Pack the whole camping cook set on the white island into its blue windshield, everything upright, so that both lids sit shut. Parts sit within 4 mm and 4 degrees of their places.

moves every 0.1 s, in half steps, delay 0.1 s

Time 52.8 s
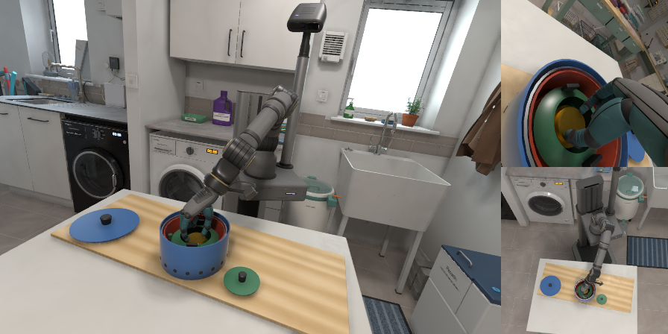C519 R478587371498600505420501441019t513516604i513559605m505536562e528511453

R500468498500502500500
R508446497494508501500
R518434495490514499500
R529442492482522499500
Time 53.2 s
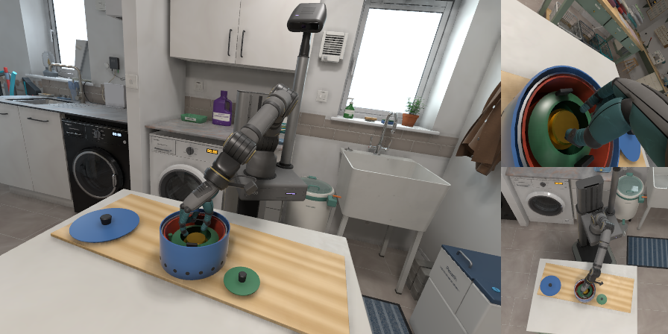C519 R478580370497600503418500443019t513517604i512561605m505536562e529508455

R533460489477528497500
R538478486475532498500
R540488484475534498500
R542494484474534500500
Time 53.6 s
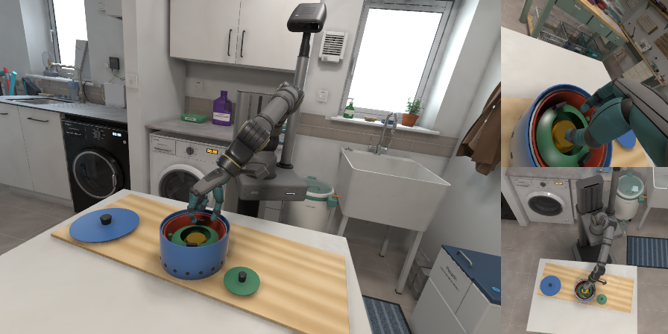C519 R485573368499599490409494459019t513517604i512561605m505536562e536508457

R542496484474532500500
R542498486473532498500
R542500486475532498500
R542502484475534498500
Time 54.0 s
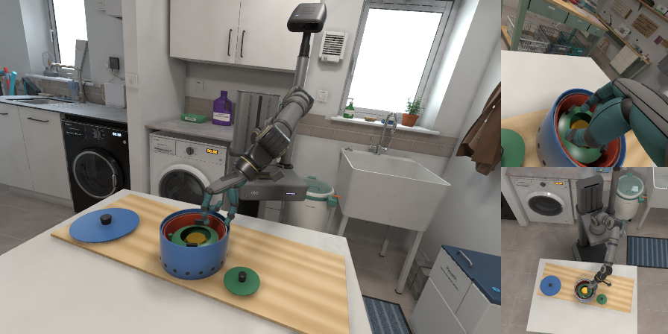C519 R492572364496596474403490480019t513517604i512561605m505536562e544511457

R542500484473534498500
R542500484473532498500
R542502484473532498500
R542506484474532500500
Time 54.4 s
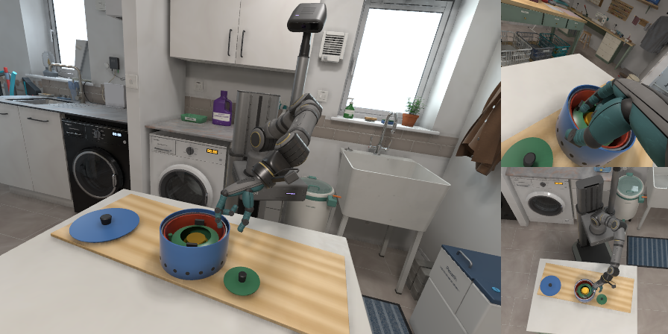C519 R499572362491592462400490500019t513517604i512561605m505536562e550515456

R540510484476534500500
R536520487475534498500
R533530489475532498500
R521542493473532498500
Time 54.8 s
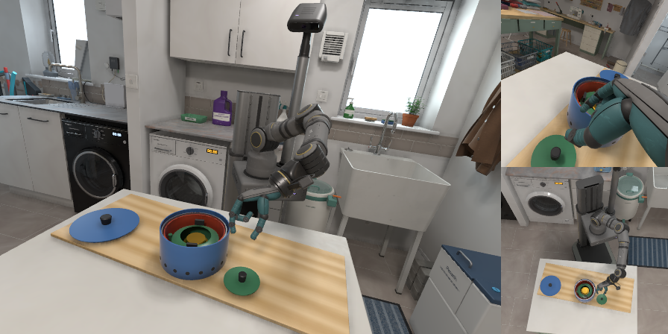C519 R507574358481584449403494525019t513517604i512561605m505536562e556525453

R512548496475530498500
R504548499482524499500
R502542500488516500500
R500528500
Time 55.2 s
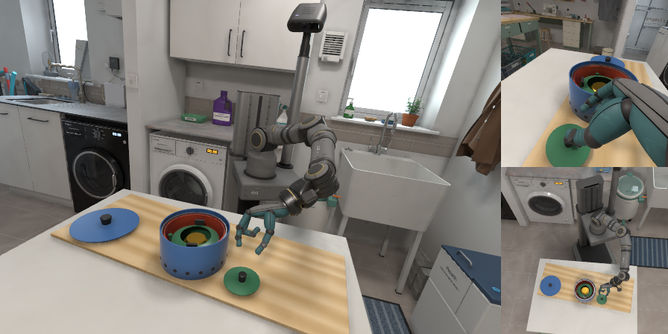C519 R510582357473577442409499540019t513517604i512561605m505536562e558532452

hold
hold
hold
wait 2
R496498501
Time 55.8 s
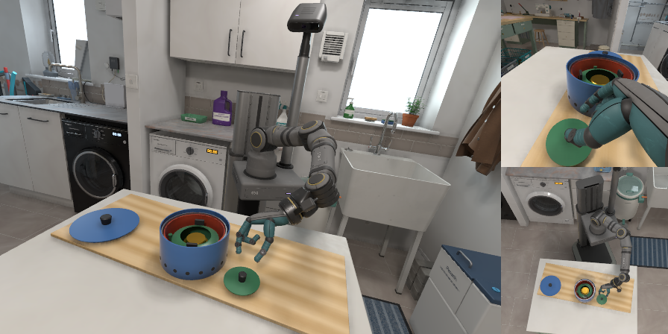C519 R510585357471575441410500544019t513517604i512561605m505536562e559535451

hold
hold
hold
R497512496
R495528493
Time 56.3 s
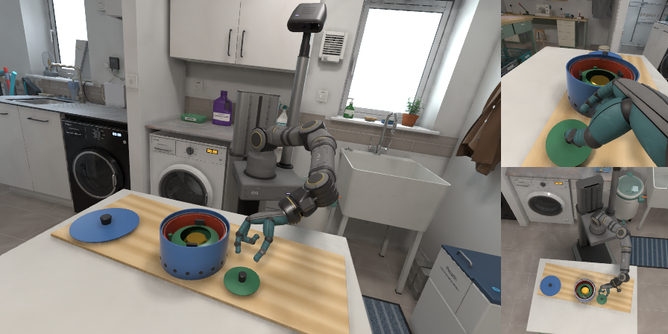C519 R509585357471575441410500543019t513517604i512561605m505536562e559535451

R494548487
R492558485
R494552487
R495538493
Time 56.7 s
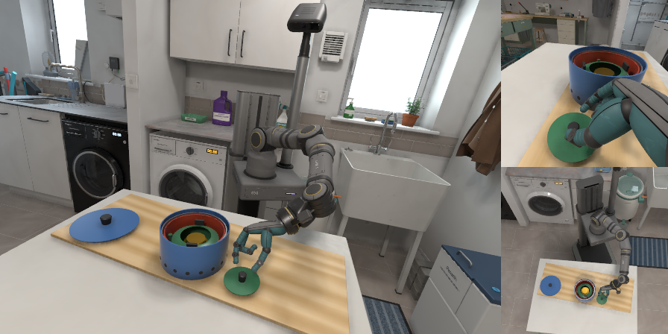C519 R508594355471575441410499544019t513517604i512561605m505536562e557541448

R497520496
hold
hold
Rt499503500i500498500
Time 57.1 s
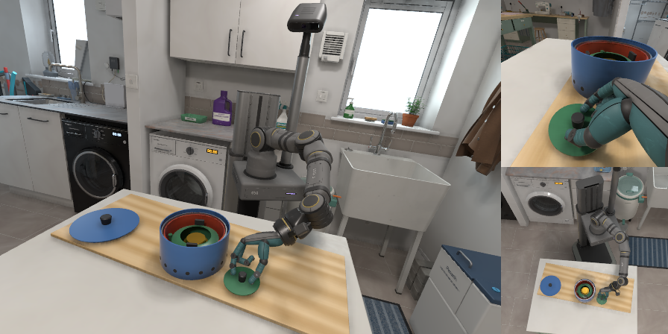C519 R508597354471575441410500544019t513517604i512561605m505536562e556543447

Rt499505500i500496500
Rt500505500
Rt500505500i500496500
R498500500t500504500i500496500
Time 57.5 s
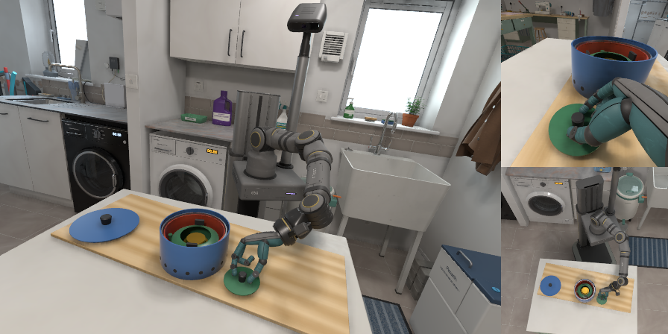C519 R508597354471575441410500543012t513523605i513558605m505536562e556543447

Rt500504500i500496500
Rt500504500i500496500
Rt500504500i500496500
Ri501496500
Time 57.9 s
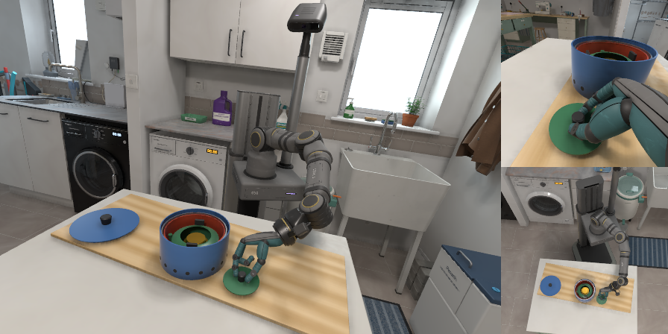C519 R508597354471575441410500543006t513526605i513554605m505536562e556543447

Rt500503499i501498499
Rt500505498i501496498m500500498
Ri500496499m500500497
Rt500505499i500495499
Rm500500497
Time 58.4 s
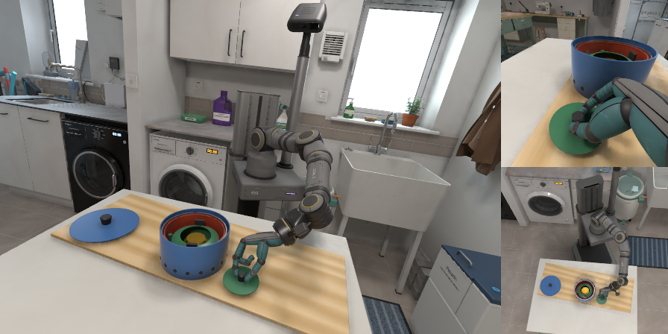C519 R508597354471575441410500543005t513527604i513553605m505537560e556543447

hold
hold
R500484500
R500466500
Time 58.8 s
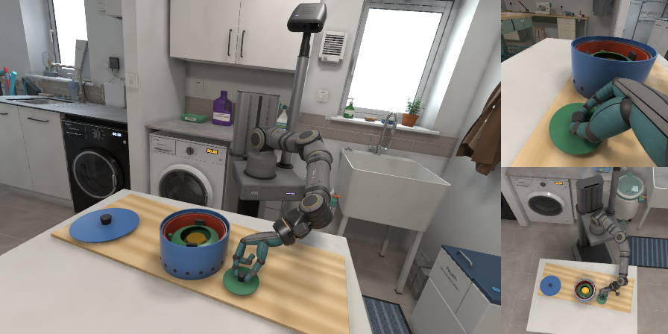C519 R508597354471575441410500543005t513527605i513553605m505537558e556542447

R498432500
R498404500m500500499
R496380501
R492376503
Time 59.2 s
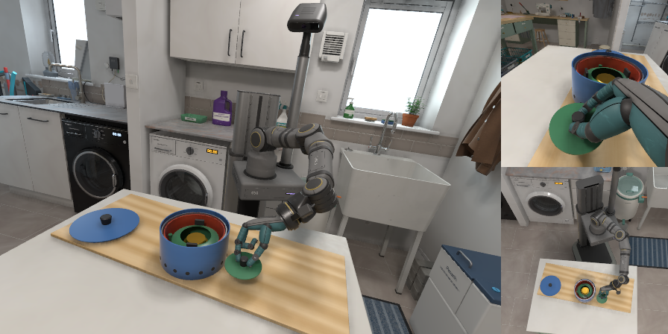C519 R508584354471575441410500543005t513527605i513553605m505537557e556537448

R474396516
R450426530
R422470546
R404504559
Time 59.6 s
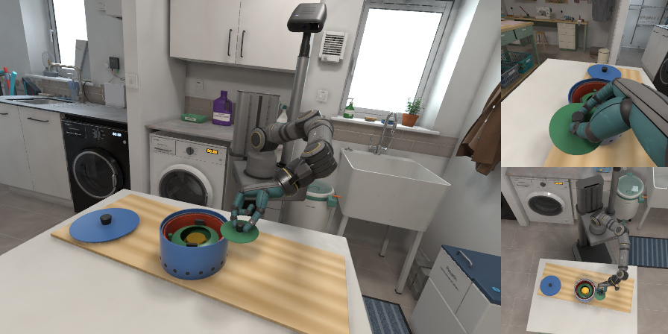C519 R502567357471575441410500543005t513527605i513553605m505537557e555527452

R394526564
R398528564
R417524551
R441516537
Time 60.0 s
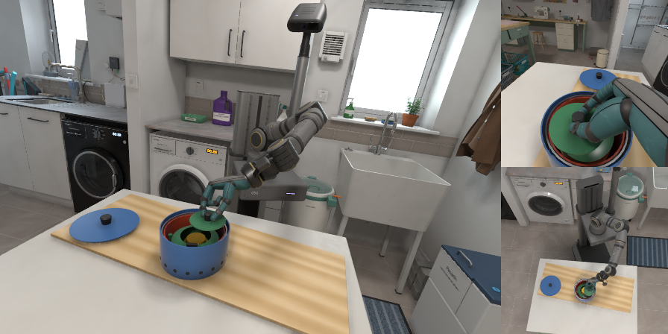C519 R482571370471575441410500543005t513527605i513553605m505537557e554519456

R468508519
hold
hold
hold
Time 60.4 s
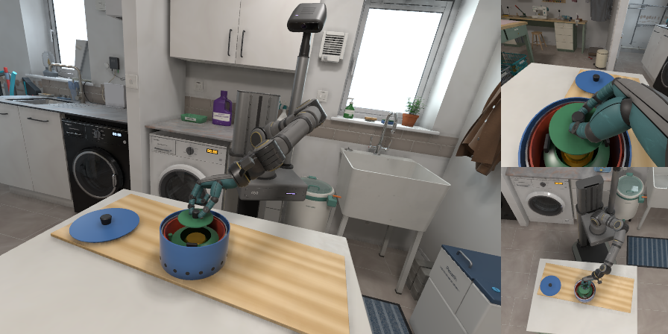C519 R478572372471575441410500543005t513527605i513553605m505537557e554518456

R500514500500500498500
R500528500501500496500
R500548498
R500556498
R500550498500500498500
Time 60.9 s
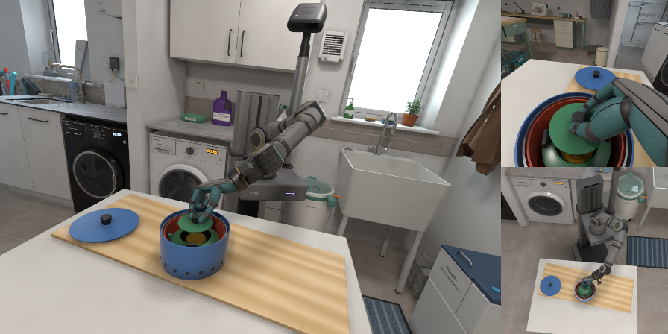C519 R478577372472576441410501543005t513527605i513553605m505537557e553520455

R498534500
R498518500
hold
hold
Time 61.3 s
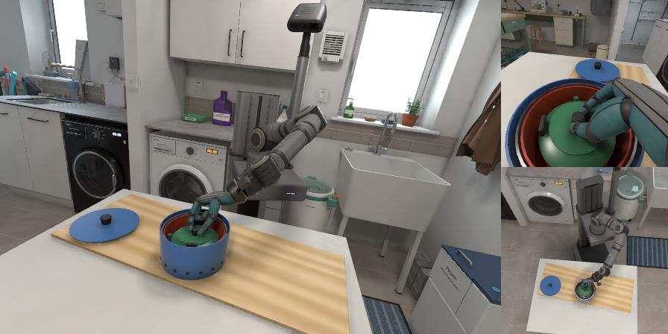C519 R478584372473576441410502544005t513527605i513553605m505537557e554523453

Rt501504499i501497499
Rt500501500i500499500
Rt500499500i500501500
Ri500501500
Rt500498500i500502500
Rt500497500i500503500
Rt499492500i499507500m500500501
Rt499492499i499508500m500499503
Rt499493499i499508500
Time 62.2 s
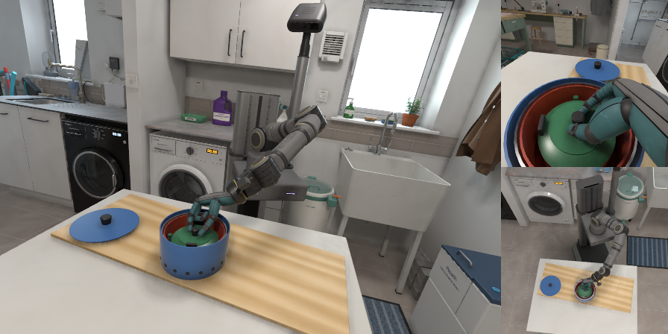C519 R478584372473576441410502543010t514523605i513556605m505537557e554523453

Rm500500504
Rt500500501
Rt500502501i500503501
hold
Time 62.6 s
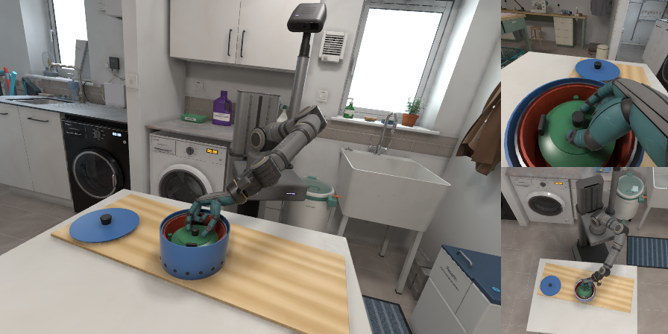C519 R478584372473576441410502543019t513517604i513562605m505536561e554523453

Ri500501501
Rt500503499i500498500
Rt500506499i500495499m500500498
R500498500t500499500i500497500m500500501
R500484500t500498500
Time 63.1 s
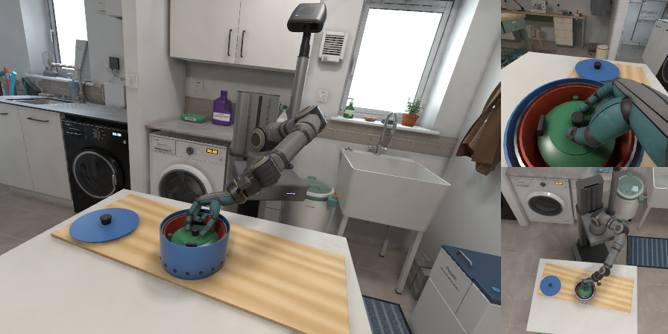C519 R478584372473576441410502544013t513522604i513560605m505536561e554523453

R496466501
R475446508500504500500
R450438517500508500500t500497500i500503500
R420450530498512500500t500494500i500506500
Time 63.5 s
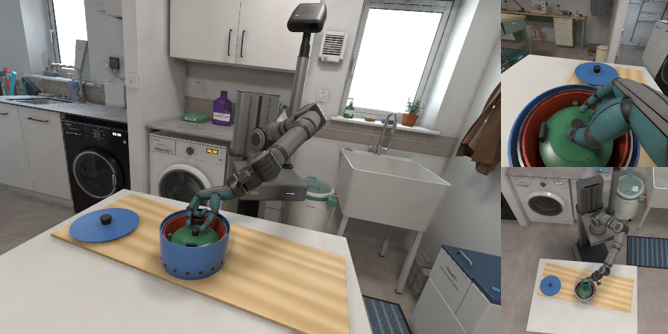C519 R476578373472576441411502545016t513519604i513559606m505536563e552519454

R397470539498516502500
R385490543500518502500
R381502544500520502500
R383512544500520502500
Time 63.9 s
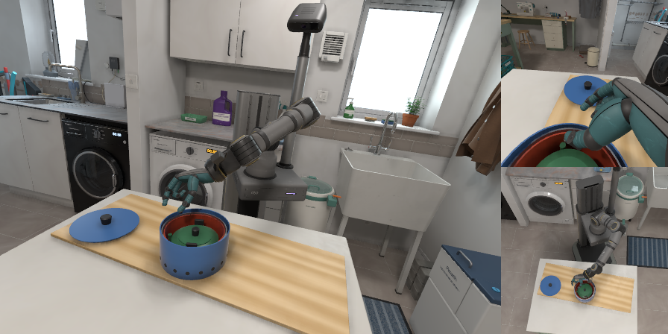C519 R458572380466576444415501553024t513514604i513565606m505536563e544518451

R383518544498520502500
R387528543500520502500
R389534543500520502500
R391540542500518502500
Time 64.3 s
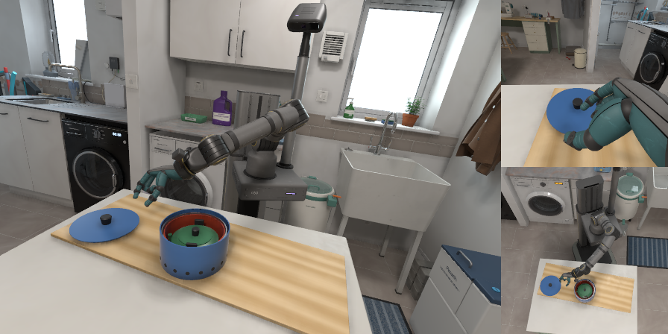C519 R436576388458575449423500564024t513514604i513565606m505536563e532522445

R397540539498514502500
R420534532498510502500
R445524522
R473512510500502500500
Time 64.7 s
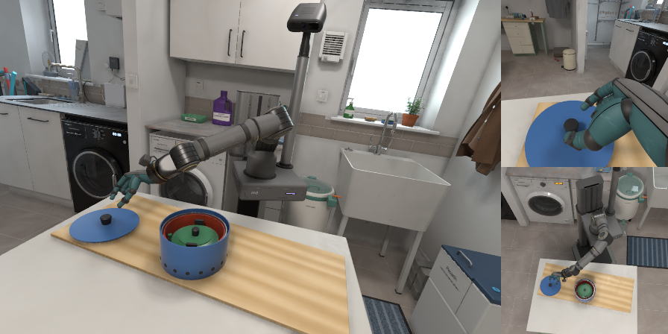C519 R419583394453575453429500570024t513514604i513565606m505536563e522528442

R489504506
hold
hold
hold
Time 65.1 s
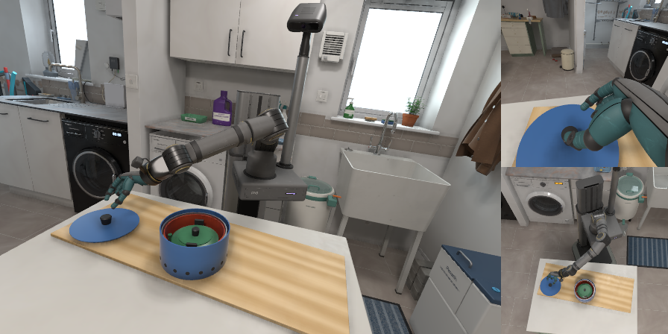C519 R416584395453575453429500570024t513514604i513565606m505536563e521528442

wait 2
R497512496
R495526493
R490546489
R488558488
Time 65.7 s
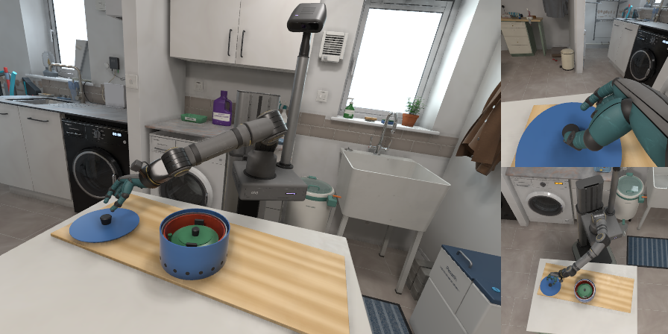C519 R415588394453575453429500570024t513514604i513565606m505536563e520531440

R490554489
R493540493
hold
hold
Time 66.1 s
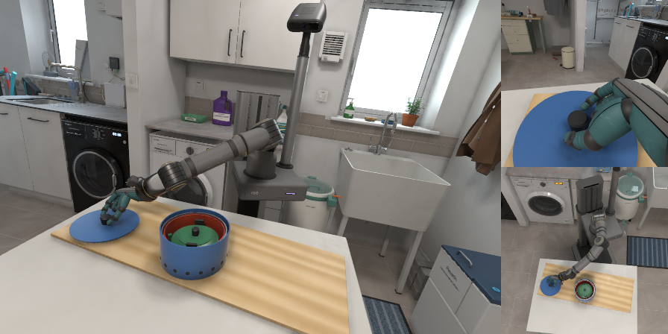C519 R414596393453575453429500570024t513514604i513565606m505536563e517537439

R500500500
Rt500503500i500497499
Rt500509500i500491499
Rt500512500i500488500
Rt500511500i500490500
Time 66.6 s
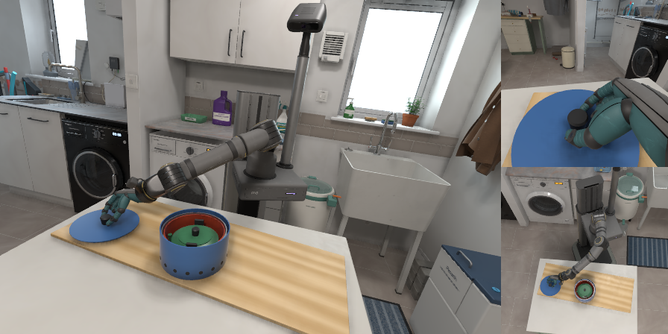C519 R414597393453575453429500570014t513521604i513558605m505536563e517537439

Rt500501500i500500499m500500499
Rt501504498i501497498m500500498
Rt501508497i501493497m500500497
Rm500500497
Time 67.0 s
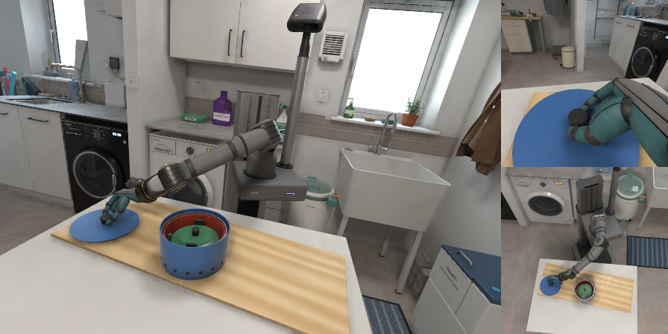C519 R414597393453575453429500570012t513522604i513557605m505536561e517537439

Rt501509498i501491498m500500497
Rm500500497
hold
Rm500500497
hold
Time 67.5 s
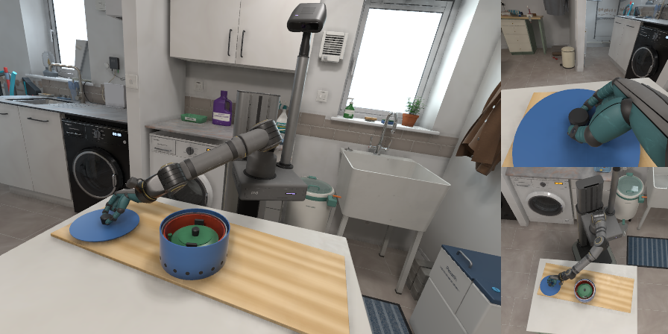C519 R414597393453575453429500570011t513523604i513556604m506536556e517537439

hold
R502486500m500501498
R504472497
R519448493
R537428489
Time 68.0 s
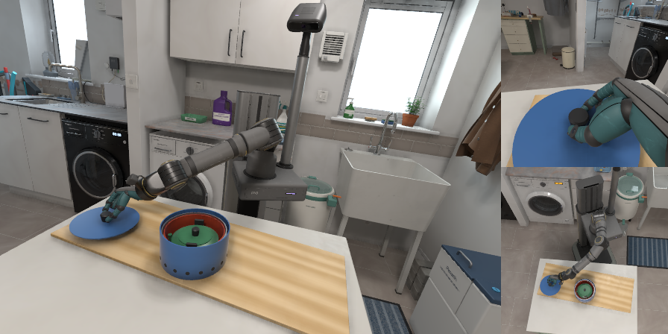C519 R414594393453575453429500570011t513523604i513556604m506537554e518536439

R556412482500498500500
R568410478500496500500
R579418474500496500500e550448525
R589430471500496500500
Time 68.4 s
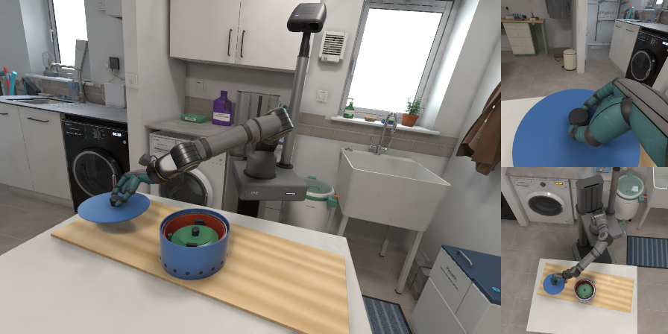C519 R426577389454575452428500569011t513523604i513556604m506537553e527525443

R598448467500494500500
R606464464500494500500
R612482463500494500500
R614492461500494500500
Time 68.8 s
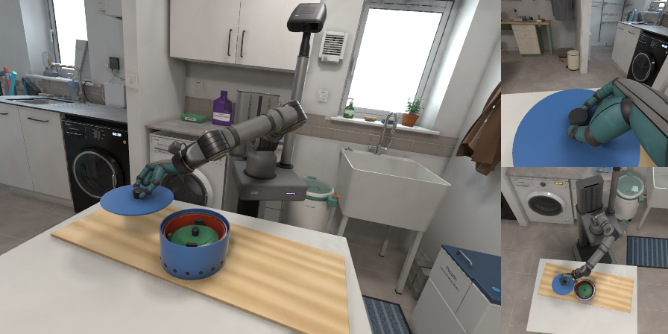C519 R445569383456574450425500566011t513523604i513556604m506537553e538521448

R614504461502494500500
R612508463502494500500
R608512464
R602512467500496500500
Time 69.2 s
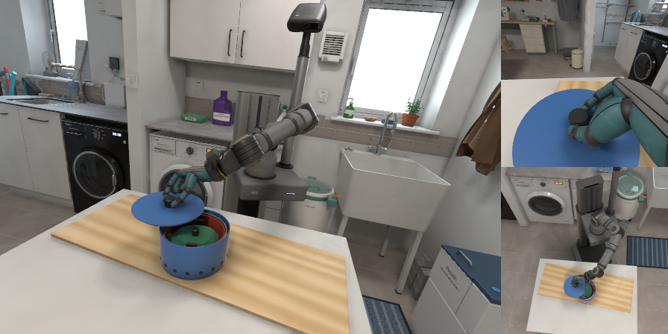C519 R466570376458575449423500564011t513523604i513556604m506537553e548522450

R581510472
R556506482
R527502490
hold
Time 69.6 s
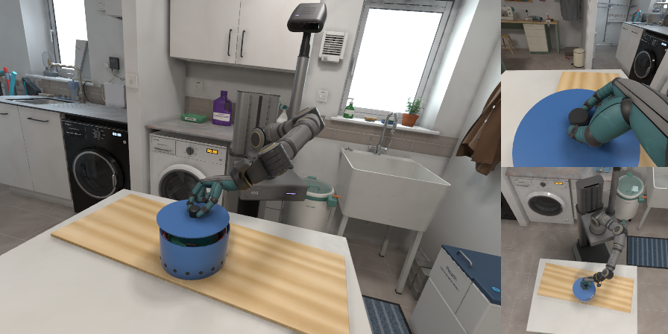C519 R478572372458575448422500563011t513523604i513556604m506537553e552525451

hold
hold
R498512500
R500524498500500498500
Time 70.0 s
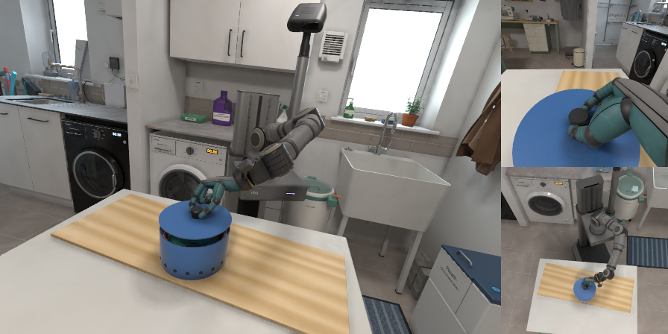C519 R478572372458575448422500563011t513523604i513556604m506537553e552525451

R500532498
R500526498
R498516500
hold
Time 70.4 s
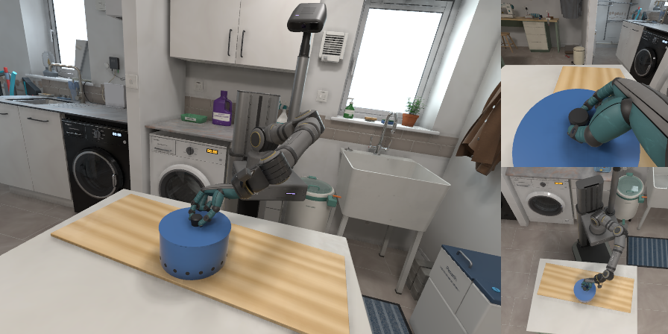C519 R479577371459575448422500563011t513523604i513556604m506537553e552527450

hold
Rt500506499i501494499m500500499
Rt500502500i500498500m500500499
Rt500499500i500501500m500500501
Ri500501500m500500501
Rt500499500i500502500
Rt500498500i500503500
Rt500496500i500503500
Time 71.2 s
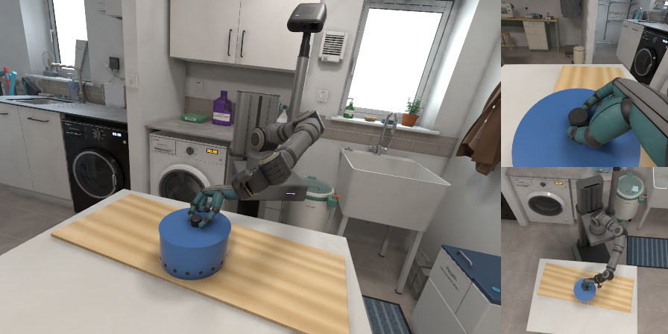C519 R478577371459575448422500563014t513521604i513558605m506537554e552527450

Rt500497500
Rt500496500i500502500m500499504
R500500500i500502500m500500505
Ri500502500m500500505
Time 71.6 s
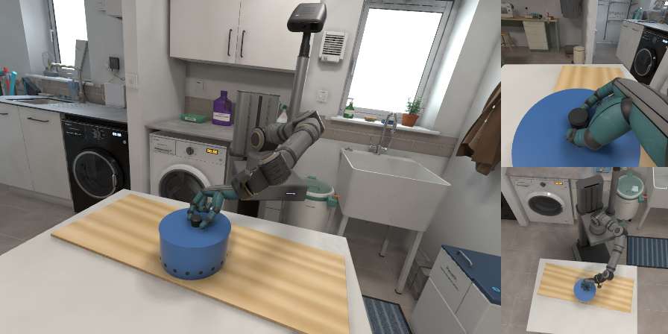C519 R478577371459575448422500563020t513516604i513561605m506537557e552527450

Rm500500505
Ri500501500
hold
hold
R501482504
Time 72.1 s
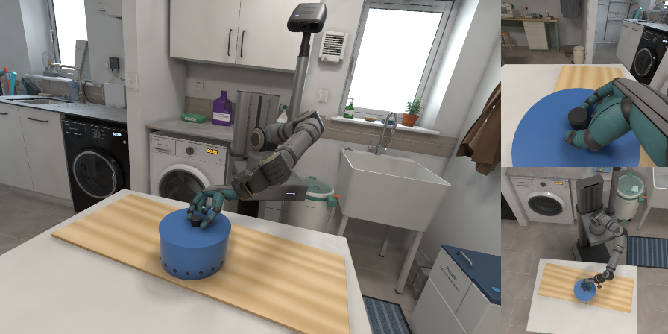C519 R479577371459575448422500563021t513516604i513563605m506537562e552527450

R503462510t500496500i500504500
R509430523t500491500i500509500
R515408536t500488500i500512500
R518396552
